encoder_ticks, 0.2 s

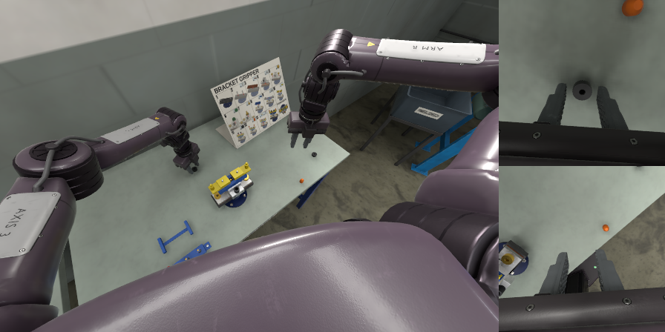R joints 123 62 -123 114 -81 12 -22, 433 -300 231, -1 0 -100, -34 -94 0, 33. L joints 80 8 -111 48 -66 7 3, 591 102 27, 0 0 -100, 76 -65 0, 38. Torso joints 800. Base. Camera 124 -22 677, 52 -16 -84, -30 -96 0
3443,2748,650,3340,1130,2189,1801,33,2961,2142,783,2592,1294,2132,2077,38,800,0,0,2048

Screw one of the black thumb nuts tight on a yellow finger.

3443,2748,650,3340,1130,2189,1801,33,2952,2143,780,2590,1308,2126,2072,38,800,0,0,2048
